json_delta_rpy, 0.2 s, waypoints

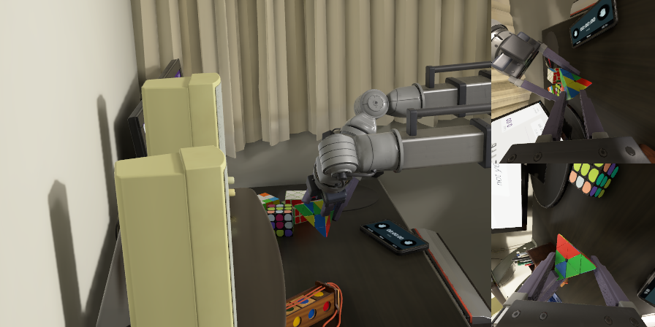R 687 -3 105, 51 40 -76, -74 -25 -63, 69. L 690 42 130, 2 -76 -65, -17 64 -75, 26. Camera 888 1553 726, -3 -95 -32, -100 5 -5

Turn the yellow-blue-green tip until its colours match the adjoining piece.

{"right": {"position": {"x": -0.1, "y": 0.0, "z": 0.2}, "grip": 0.80}, "left": {"position": {"x": -1.1, "y": 0.1, "z": -0.1}, "rotation": {"roll": 0.0, "pitch": 6.7, "yaw": 5.9}, "grip": 0.29}}
